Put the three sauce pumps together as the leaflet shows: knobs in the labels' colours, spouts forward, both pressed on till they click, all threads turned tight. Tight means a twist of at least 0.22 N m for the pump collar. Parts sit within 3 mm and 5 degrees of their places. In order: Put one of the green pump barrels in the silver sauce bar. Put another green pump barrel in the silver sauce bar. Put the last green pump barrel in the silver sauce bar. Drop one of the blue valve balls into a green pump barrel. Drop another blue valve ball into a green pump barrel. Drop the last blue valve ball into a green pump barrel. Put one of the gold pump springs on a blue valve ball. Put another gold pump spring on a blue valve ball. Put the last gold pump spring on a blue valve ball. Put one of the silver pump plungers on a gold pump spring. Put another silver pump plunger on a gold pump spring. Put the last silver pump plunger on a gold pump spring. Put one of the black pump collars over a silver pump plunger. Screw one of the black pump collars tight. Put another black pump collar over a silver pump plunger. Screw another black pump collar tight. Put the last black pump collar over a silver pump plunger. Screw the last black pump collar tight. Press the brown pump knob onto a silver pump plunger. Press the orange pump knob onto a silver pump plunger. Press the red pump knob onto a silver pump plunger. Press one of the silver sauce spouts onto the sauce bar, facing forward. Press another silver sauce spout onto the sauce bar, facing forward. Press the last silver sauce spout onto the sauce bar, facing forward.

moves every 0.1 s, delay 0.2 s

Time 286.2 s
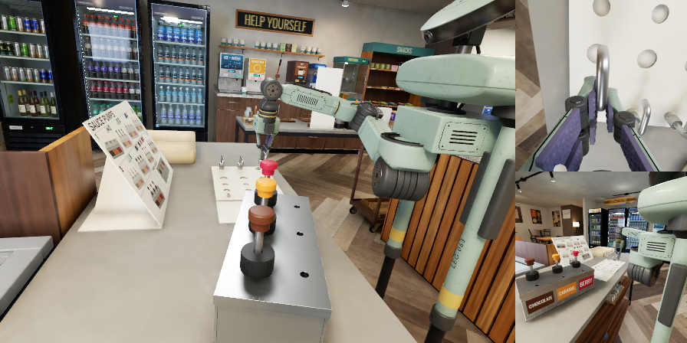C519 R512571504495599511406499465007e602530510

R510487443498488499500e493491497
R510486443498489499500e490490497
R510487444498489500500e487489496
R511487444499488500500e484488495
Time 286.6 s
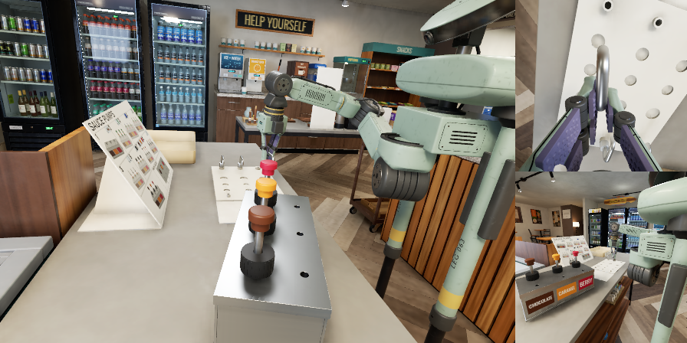C519 R516566480494599509414499449007e600526509

R511487443498488499500e480487494
R511487443498488499500e476486492
R510486442498488499500
R510487443499488499500e460495491
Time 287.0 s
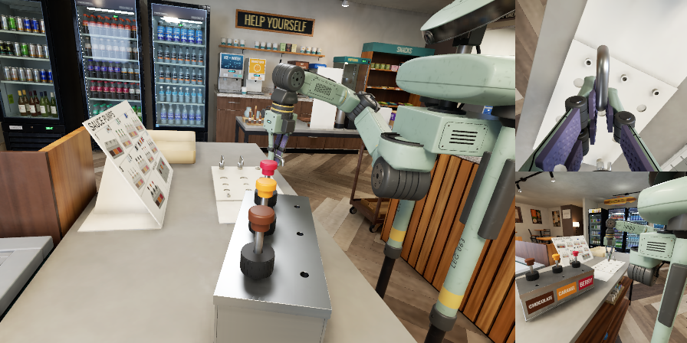C519 R520560456493600506423499436007e592520506

R510487443498488499500
R509487443498489499500
R509486443498489499500
R509488442499488499500e452489474
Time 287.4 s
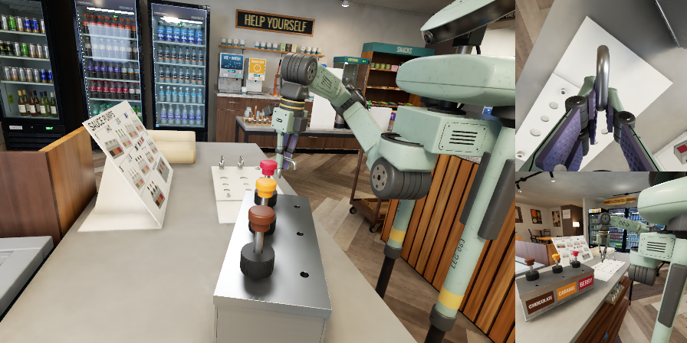C519 R524555433493600504435499424007e575516501

R508492442499488499500e449492470
R507495441498488499500e445498465
R507498440498488499500e442504460
R506500442498488499500e446505455
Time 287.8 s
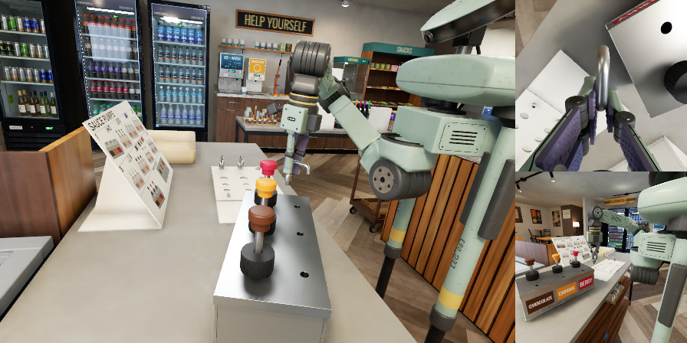C519 R527551408494600502449499414007e554511488

R505500441499488499500e449505449
R504500442499488499500e456504446
R503500441499488500500
R502500442498489500500e470502444
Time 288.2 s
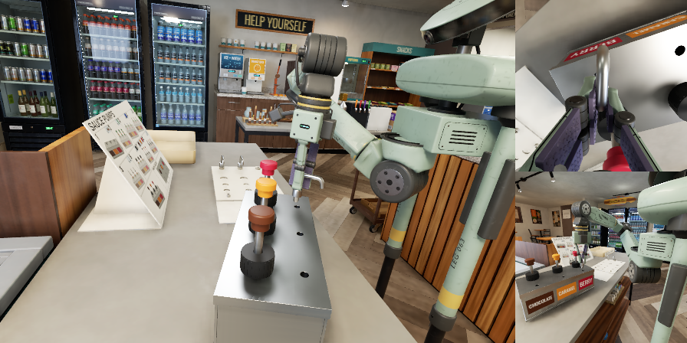C519 R529551384495600500465499406007e532513468

R501500441498489500500e472508441
R499501441499488499500e478507441
R497501443499488499500e487502444
R497500444499489499500e493500447
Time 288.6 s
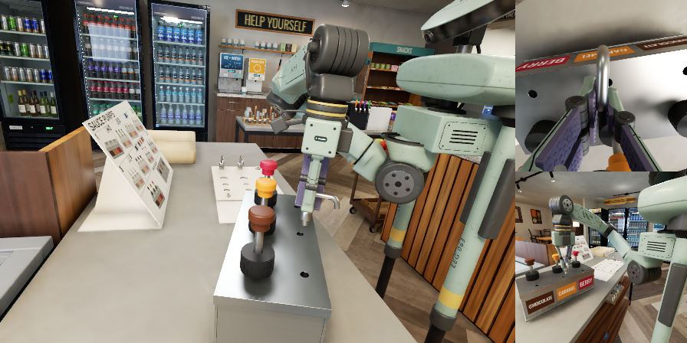C519 R529551359496600499481498402007e521514443

R496500454498493500500e497500458
R496501468498496501500e499500472
R497500483
hold
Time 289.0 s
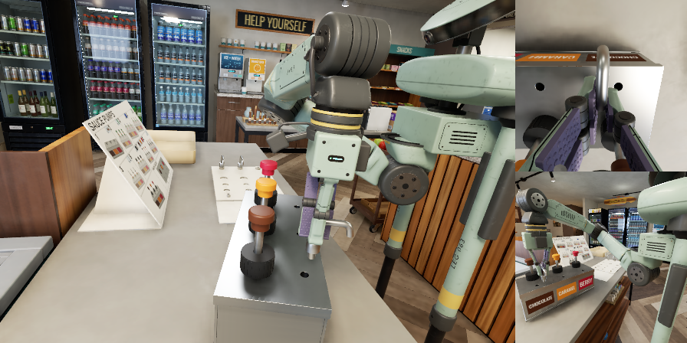C519 R528551338498600498494498400007e518514425

R498500500500500500500
hold
hold
R496503501
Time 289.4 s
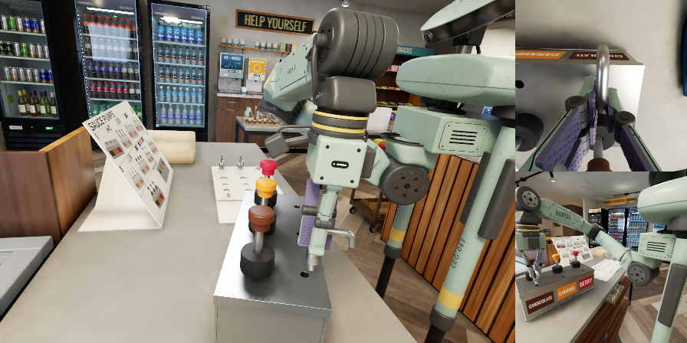C519 R527551335498600497495497400007e518514423

R493505501501499500500
R494507501
R497507500
R500506500
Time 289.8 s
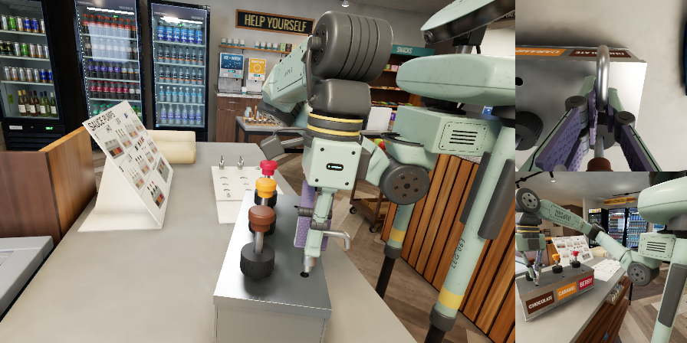C519 R525552336498600498496498400007e517516423

R500505500
R500505500
hold
hold
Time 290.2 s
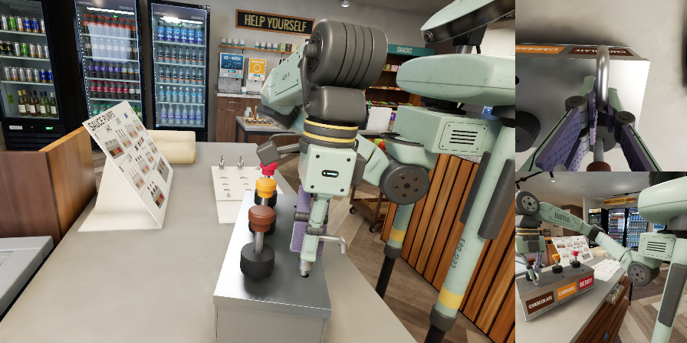C519 R525554336497600498496498400007e517516424

R500502500
R500500500
R499500500
R498501499
R499501499
R501502499
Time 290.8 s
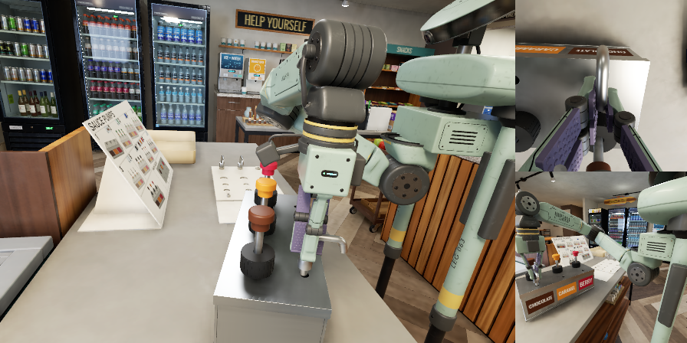C519 R525554335498600498496498400007e517517423

R502502499
hold
R502502500
R502501501
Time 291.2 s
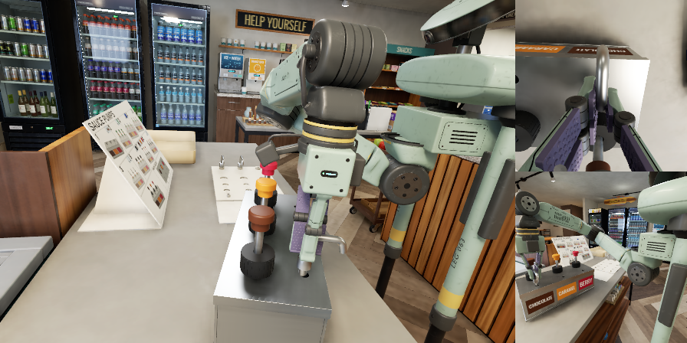C519 R525554335497600498496498400007e517516423

R501501502
R499500502
R498500502
R497500501
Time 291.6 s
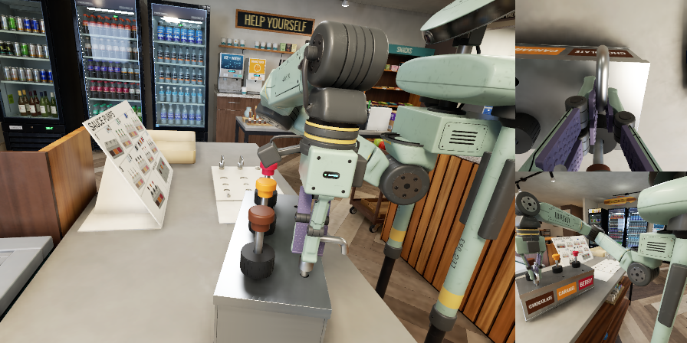C519 R525554335498600498496498400007e517517424

R497501500e502496499
R498501499
R499501499
hold
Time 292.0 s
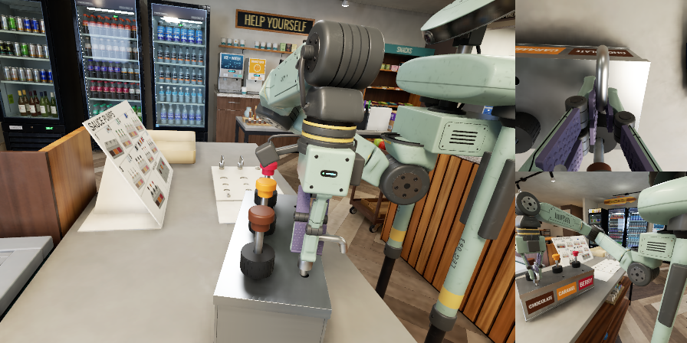C519 R525554336499600498497498400007e517516424

R500503500
R500504500
R499504500
hold
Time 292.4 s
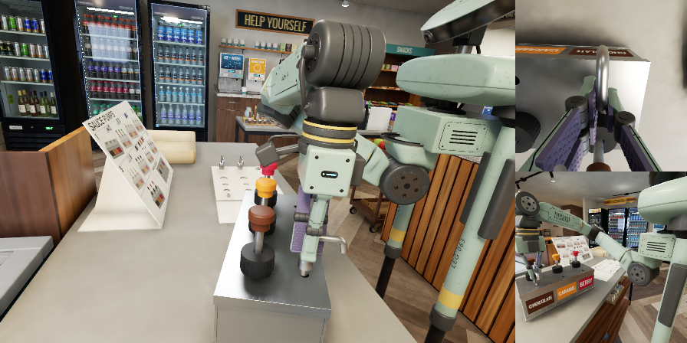C519 R525554335498600498496498400007e517516424

hold
hold
R499505501
R499509501
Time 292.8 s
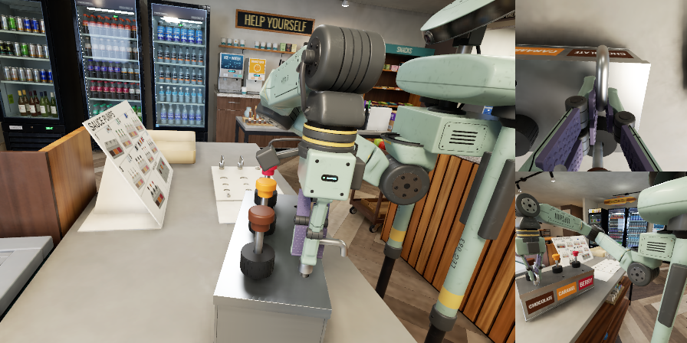C519 R525555335498600498496498400007e517517424

R499511501
R499512501
R498515501
R498518501
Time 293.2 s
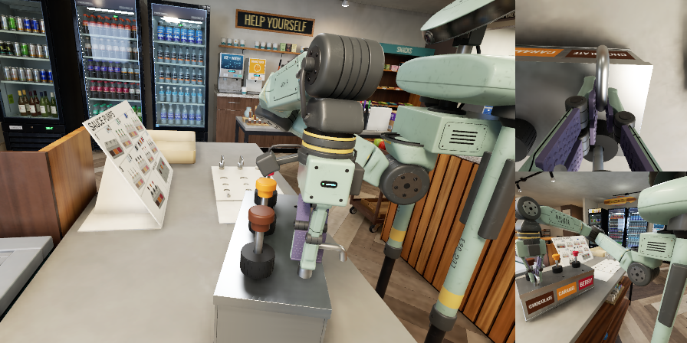C519 R525557335498600497496497400007e516518424

R498519501
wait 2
R498513501
R498507501e501498501
R498502501
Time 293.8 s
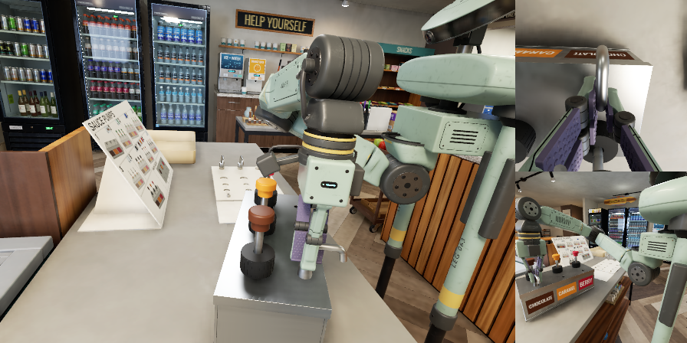C519 R525557335498600497496497400007e516518424

R498499501
R498498501
hold
hold
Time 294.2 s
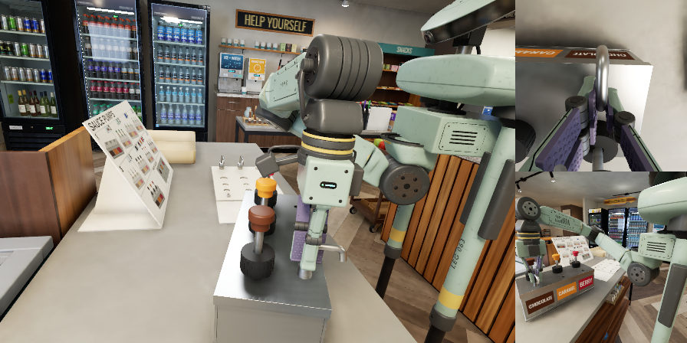C519 R525557335499600497496497400007e517518424

R499498501501500501519
hold
hold
hold
hold
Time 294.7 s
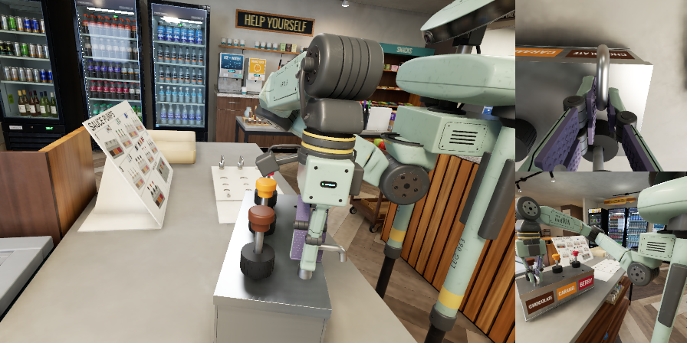C519 R525557336498600498496498400017e517517424

hold
hold
hold
R500486500
R500472501
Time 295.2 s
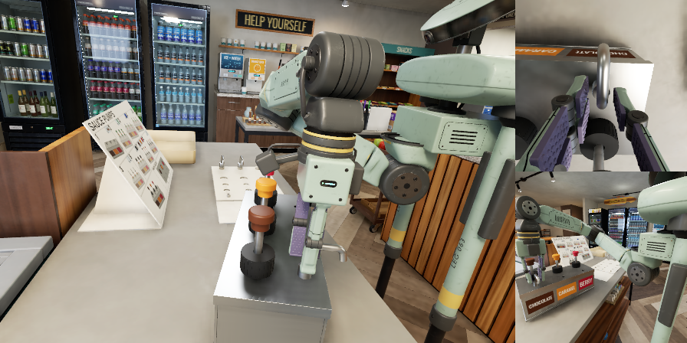C519 R525557336498600498496498400026e517517424

R501467504e508485500
R503472510e508486507
R505482525500503500500e505491522
R506493540500507500500e503497537
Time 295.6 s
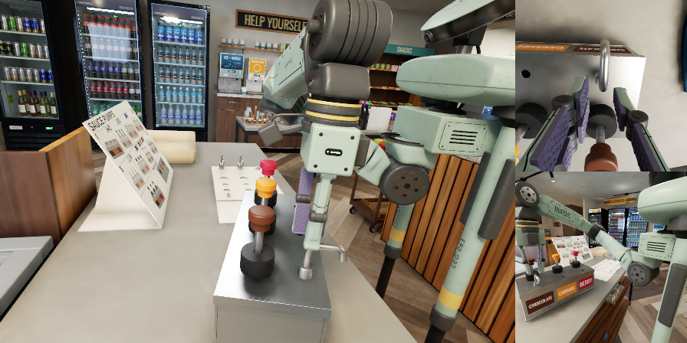C519 R526545338498600498496498400026e520512424

R507499551500510501500e505499549
R506501555501511501500e508502552
R504502558501511500500e511505554
R501502558501512500500e513508554
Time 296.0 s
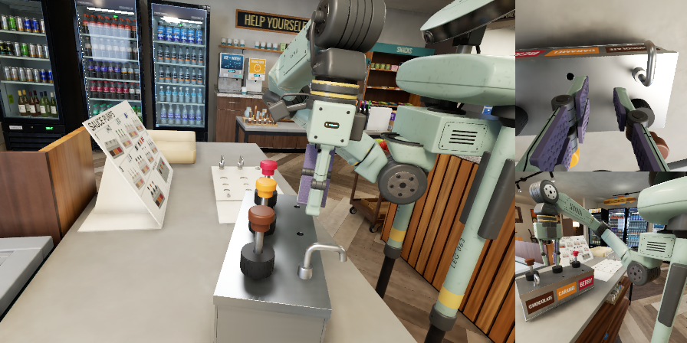C519 R529543357496600498484497401026e522511443

R499501557501512500500e515510552
R497501558501512500500e519512552
R494502557501511500500e521514549
R492502557502512500500e526512548
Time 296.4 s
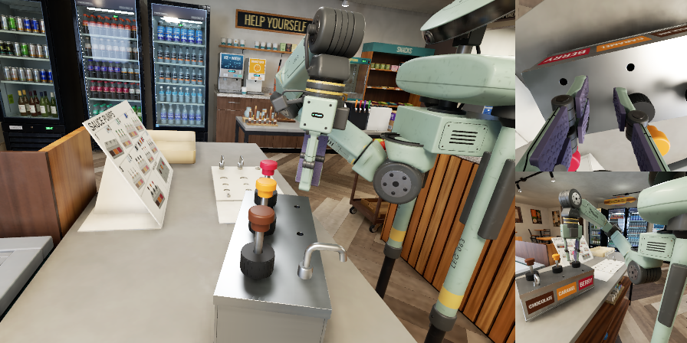C519 R529543381495600499468497405026e529516465

R490503558502512500500e537505549
R489504556501512500500e542505547
R488507556501512500500e547503544
R486510554501511500500e551499538
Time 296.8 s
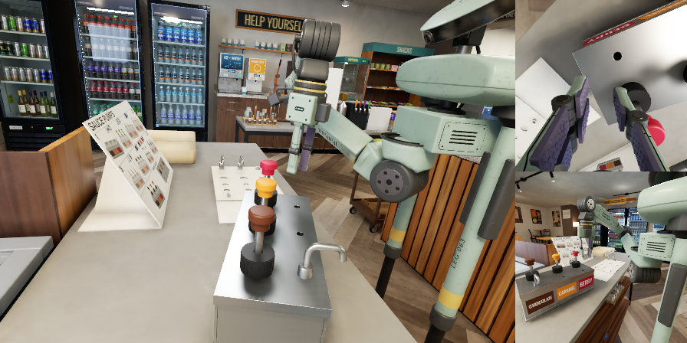C519 R526544405494600501452498412026e544519486

R485511553501511500500e549500532
R484511554501512500500e547501526
R483511554501512501500e543502520
R482511554502511501500e535507517
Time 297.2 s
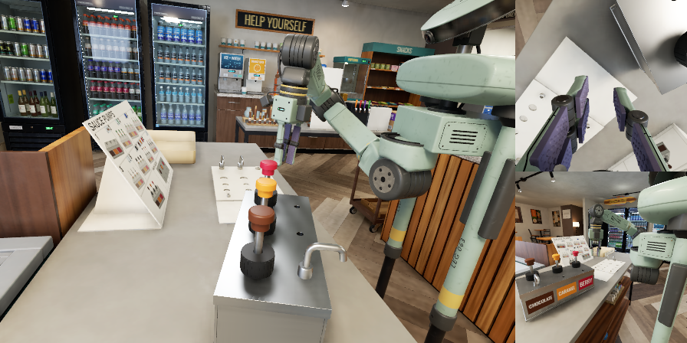C519 R520549428495600502438499422026e565520500

R481511553501511501500e532504512
R481511552501511500500e531498508
R481511553501512501500e524501506
R480511553502512501500e515508507
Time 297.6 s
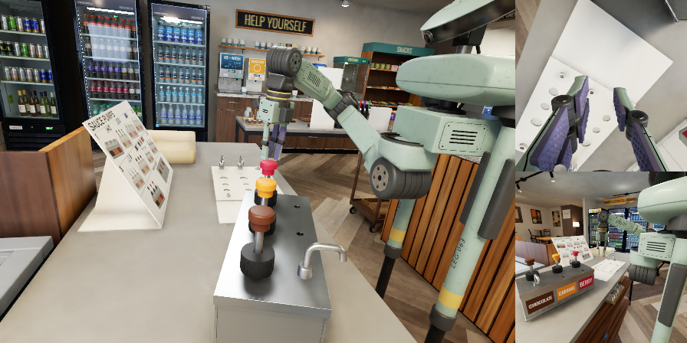C519 R513554450495600504426499433026e580522505

R480511552501511501500e509510506
R480511552501511501500e506508504
R480511553502512501500e504507503
R480511553502512501500e500509503
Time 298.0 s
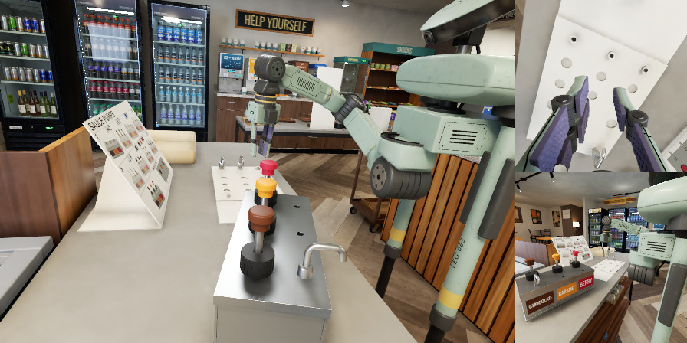C519 R505558473496600505416499446026e585525508

R480511552501511500500e498507502
R481511553501512500500e495506501
R482511553502512501500e493506501
R482511553502511501500e491508501
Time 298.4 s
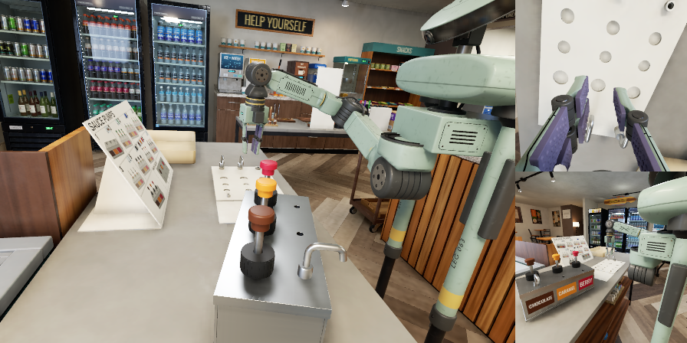C519 R498563495497600507408500461026e585528508

R483511553502511501500e489507500
R485512551502510501500e488505499
R488512539501507501500e490505499
R492512526
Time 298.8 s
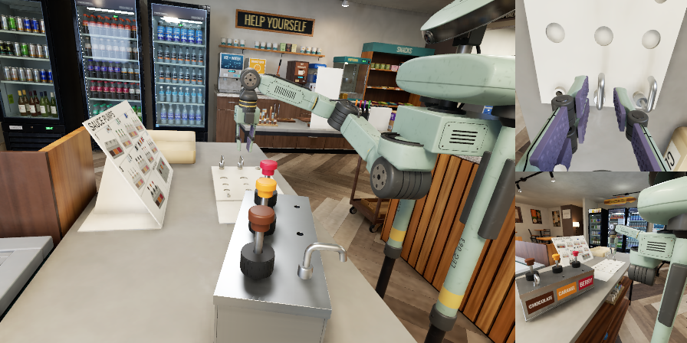C519 R493568518498600509403500477026e581531509

R495508512501501500500
R497503503
hold
hold
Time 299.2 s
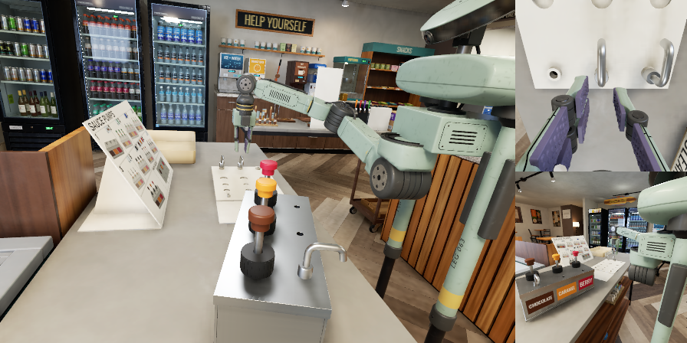C519 R491571525498600509402500480026e579533509

hold
hold
R500510500501500501500
R500520500502500501500
R500527501502500500500
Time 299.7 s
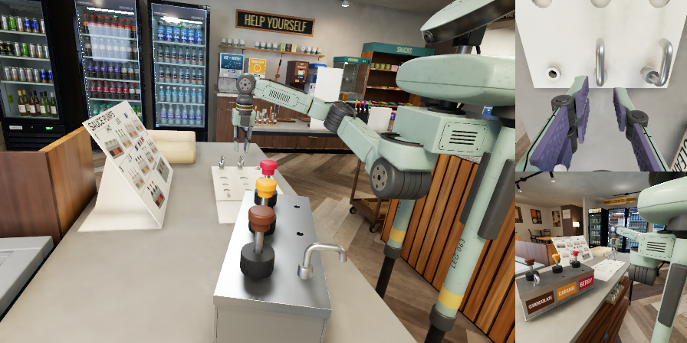C519 R490571525498599510402500480026e579534509

R500527502e504510503
R500520502
R500511502
R500505501
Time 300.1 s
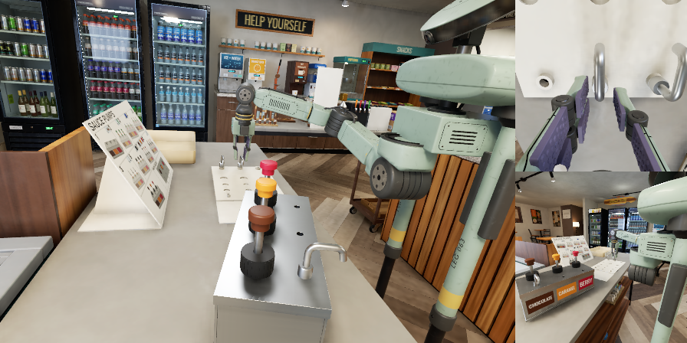C519 R491582526498599512402500480026e581538510

hold
R500500500
R500499500500500500474
hold
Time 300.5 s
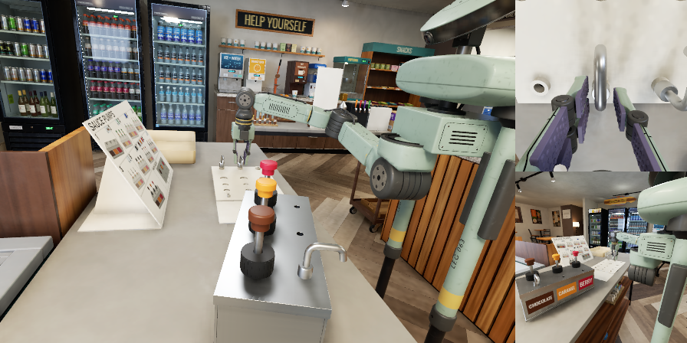C519 R491584526498599512402500480026e581539510

hold
hold
hold
hold
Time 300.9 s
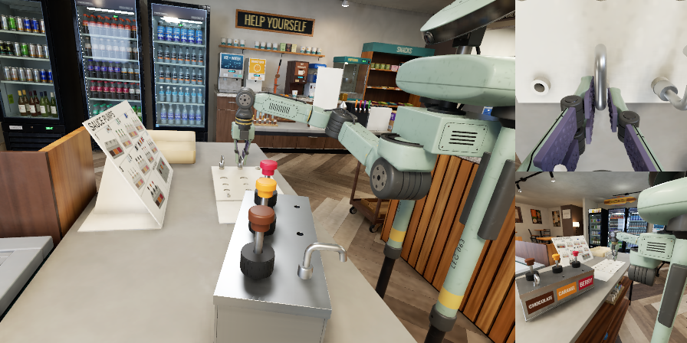C519 R490584526498599512402500480009e581539510

hold
hold
hold
hold
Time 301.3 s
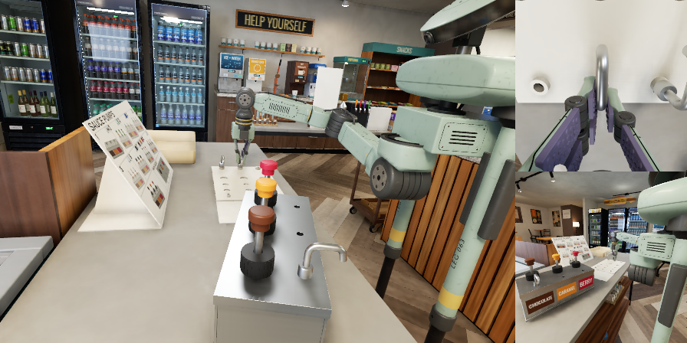C519 R490584526497599512402500480008e581539510

R500499500
R500494499
R501488498
R501484498
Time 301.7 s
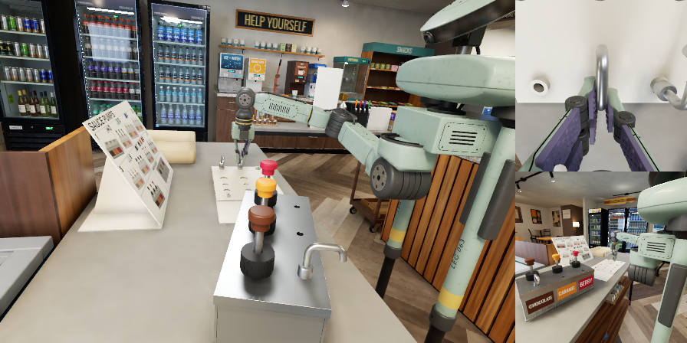C519 R490583526498599512402500480007e581539510

R501485498
R500490499
hold
hold
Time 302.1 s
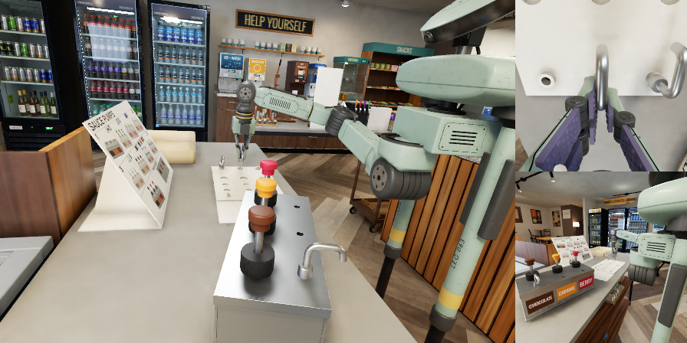C519 R491577525498599512402500480007e580536510

R503497487500498500500
R507493472500496500500e510494501
R512490458499492500500e513492501
R515488451498489500500e513493501
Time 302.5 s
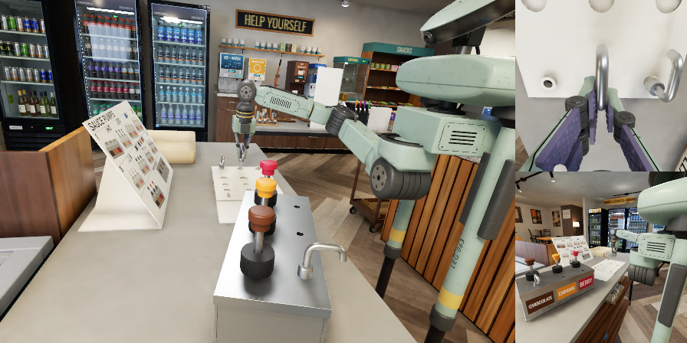C519 R492576520497599512403500477007e582535510

R517487446498487500500e512496501
R517486446498487499500e507495500
R517487446498487499500e504494499
R518487446498487499500e502493498
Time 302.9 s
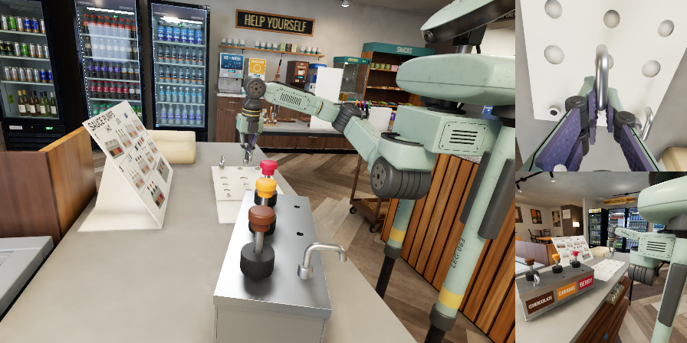C519 R498571498495599510408499460007e587533510

R519487446498487499500e500493498
R519487446498487499500e496493497
R518487446498486499500e492492496
R518487446498486499500e491492496
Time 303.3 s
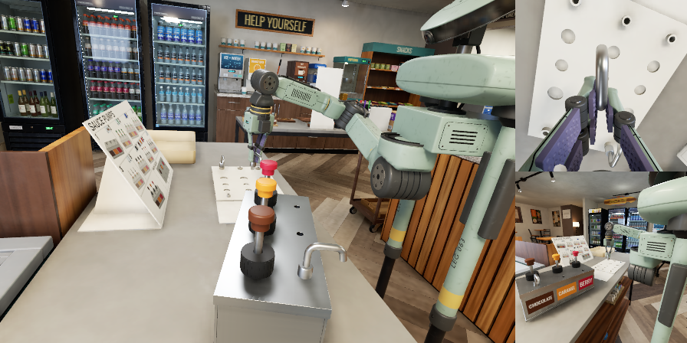C519 R506565476494600508417499444007e587529509

R519486446498486499500e487490494
R519486446498487499500e483490493
R518487446498487499500e480488491
R517487445498487498500e477484488
